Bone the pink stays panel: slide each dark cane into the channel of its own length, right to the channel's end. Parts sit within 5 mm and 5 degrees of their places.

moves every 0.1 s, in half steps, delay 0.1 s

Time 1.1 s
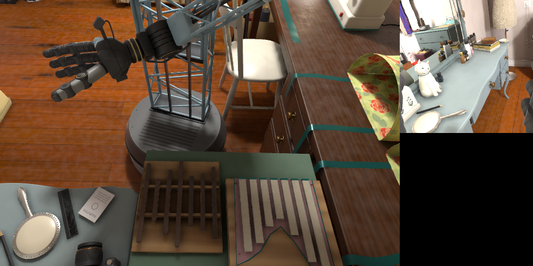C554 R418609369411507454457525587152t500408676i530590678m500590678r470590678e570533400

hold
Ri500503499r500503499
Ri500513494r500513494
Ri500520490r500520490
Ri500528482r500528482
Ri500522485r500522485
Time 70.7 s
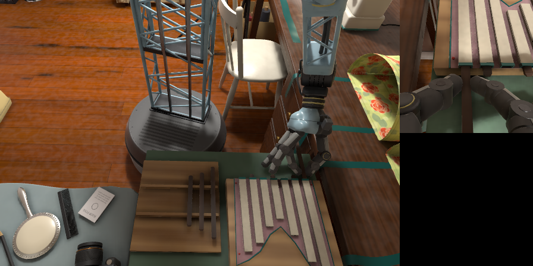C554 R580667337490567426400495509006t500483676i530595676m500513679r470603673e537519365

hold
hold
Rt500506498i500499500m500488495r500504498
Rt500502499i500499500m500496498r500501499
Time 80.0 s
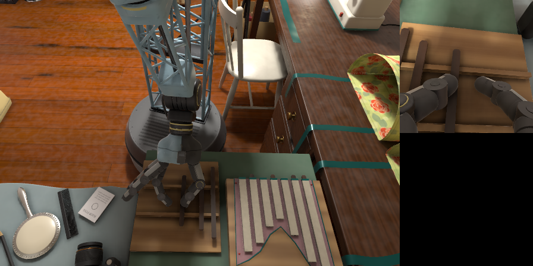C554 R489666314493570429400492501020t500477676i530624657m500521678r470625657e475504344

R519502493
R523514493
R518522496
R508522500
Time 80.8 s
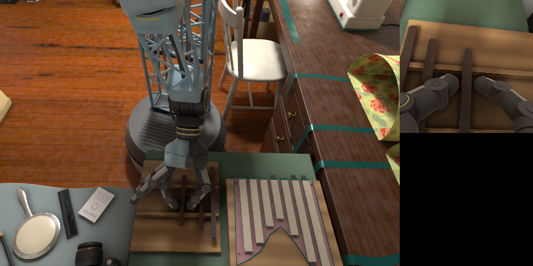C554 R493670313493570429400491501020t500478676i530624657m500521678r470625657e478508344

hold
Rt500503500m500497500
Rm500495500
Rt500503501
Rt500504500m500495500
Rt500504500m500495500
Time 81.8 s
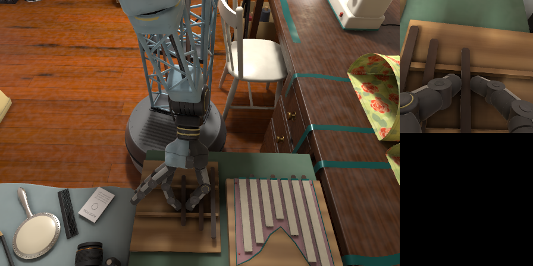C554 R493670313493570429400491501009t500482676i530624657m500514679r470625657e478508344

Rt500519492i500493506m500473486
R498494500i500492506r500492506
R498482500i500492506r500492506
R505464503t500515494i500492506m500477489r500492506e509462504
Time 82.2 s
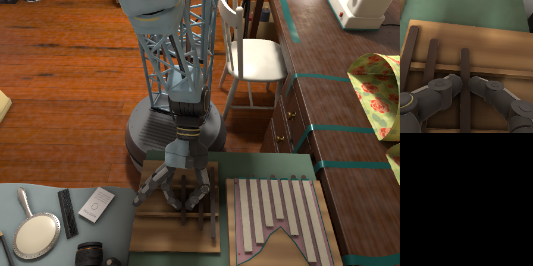C554 R493670313493570429400491501006t500483675i530617663m500512677r470618663e478508344

R514452509t500509497i500492505m500486494r500492505e516452507
R534452521t500507498i500492505m500489496r500492505
R555460534500502500500i500492505r500492505
R577474546t500509497i500492505m500488495r500492505
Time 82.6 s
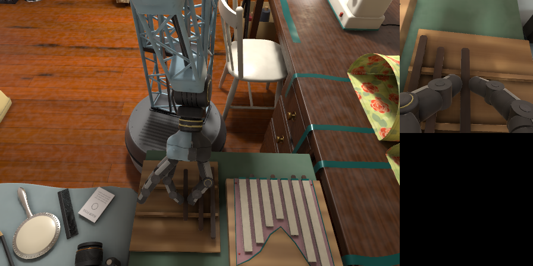C554 R495663314493570429400491501006t500483675i530608669m500512677r470609669e480500345

R589488553500502500500i500492504r500492504
R591496556500502500500
R591500557500504500500t500508497i500496502m500489495r500496502e580514516
R593500556i500496501r500496502
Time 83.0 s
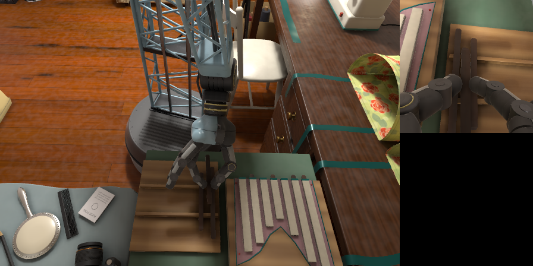C554 R510658323492571430400491502007t500483676i530599674m500513678r470600674e492499347

R595500556500502500500i500497501m500487494
R593500556m500488495
R591500555500502500500
R587500554
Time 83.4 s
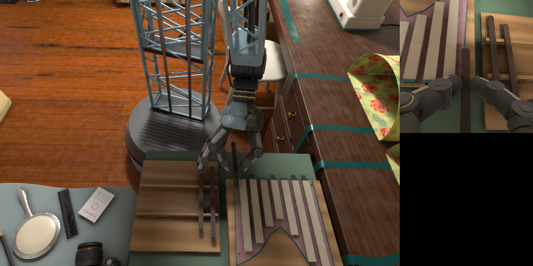C554 R531658336491571430400491504007t500483676i530594676m500513677r470595676e508502351

R577500546
R558500538
R543500527
R529500518
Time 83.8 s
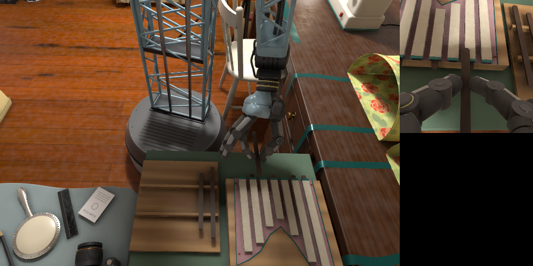C554 R546658345490570430401491505007t500483676i530594676m500513677r470595676e519505355

R514500509
hold
hold
hold
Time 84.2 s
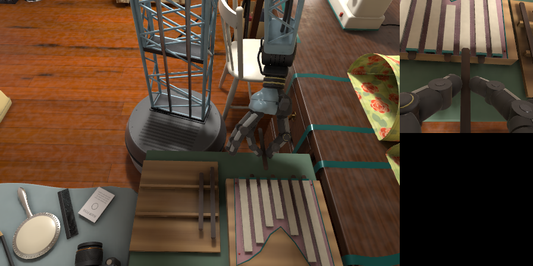C554 R550658347490571430401491505007t500483676i530594676m500513677r470595676e522506357

hold
R498512500
R498524500501500498500
R498532500
R498530499
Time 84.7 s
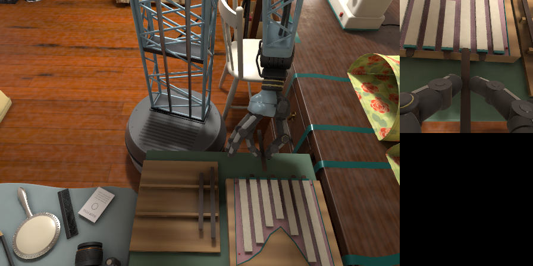C554 R550661347491571430400492505007t500483676i530594676m500513677r470595676e522508356

R499530502
R500528500500502498500
R499518496
R499508494
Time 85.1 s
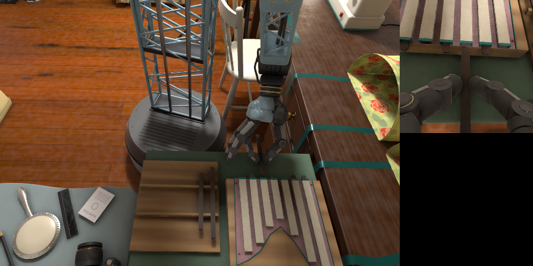C554 R550667347491571430400493506007t500483676i530594676m500513677r470595676e522513356

R500498490
R499498488
R499498486
R498500484
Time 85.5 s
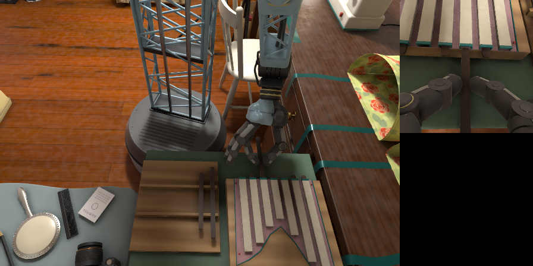C554 R550667346491571430400493506007t500483676i530594676m500513677r470595676e521514356

R499498480
R498500476
R498500476
R499500478
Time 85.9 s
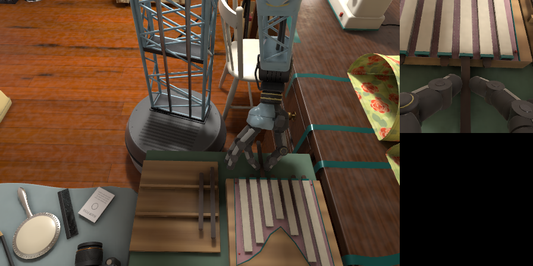C554 R550667342491571430400493506007t500483676i530594676m500513677r470595676e520513355

R499498486
hold
R500500500
R500500500m500489496
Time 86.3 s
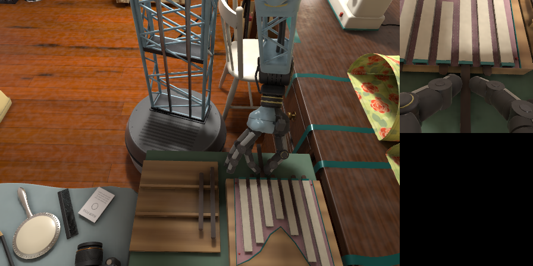C554 R549667339491571430400493506007t500483676i530594676m500513677r470595676e519513355

Re505498503
hold
hold
hold
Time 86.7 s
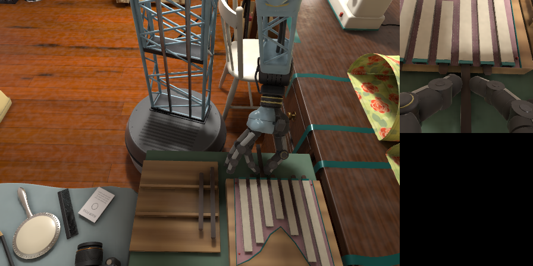C554 R549667339491571430400493506007t500483676i530594676m500513678r470595676e519513355

hold
Rt500506498m500491497
Rt500502499m500497499
Rt500499500m500501500
hold
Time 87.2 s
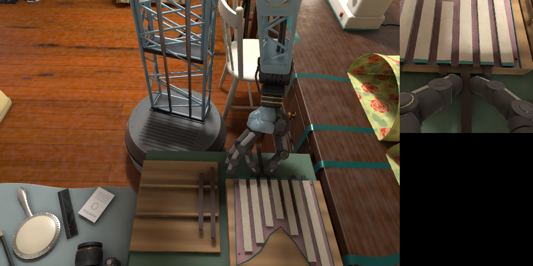C554 R549667338491571430400493506007t500483676i530594676m500513678r470595676e519513355

Rt500499500
Rt500499500m500501500
Rt500497500m500503500
Rt500495500m500505500
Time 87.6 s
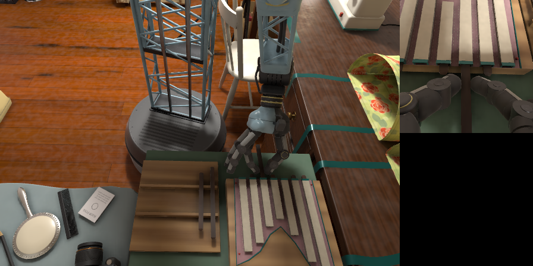C554 R549667338491571430400493506010t500481676i530594676m500515678r470595676e519513355

Rt500496500i500506497r500505497
Rt500498500i500518491r500517491
R500500502i500520489r500523486
R499496515500498502500i500516490
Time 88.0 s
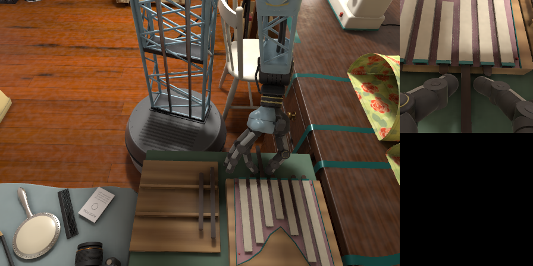C554 R549667338491571430400493506019t500477676i530597675m500519678r470597675e519513355

R501494531499498504500i500513490r500512491
R502494551497498507500i500511491r500509493
R502498567496496509500
R501502582495496512500r500504496
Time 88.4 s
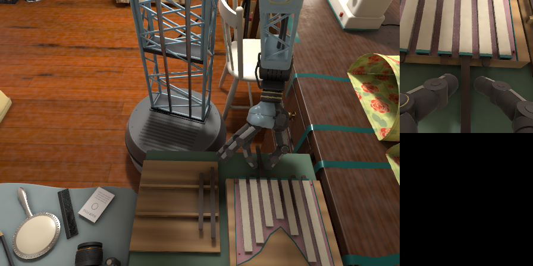C554 R550666344490570430401491505020t500477676i530620661m500520678r470620661e522513356

R499504591493496514500i500502498
R496506587495496512500
R489506575496498509500
R478510546
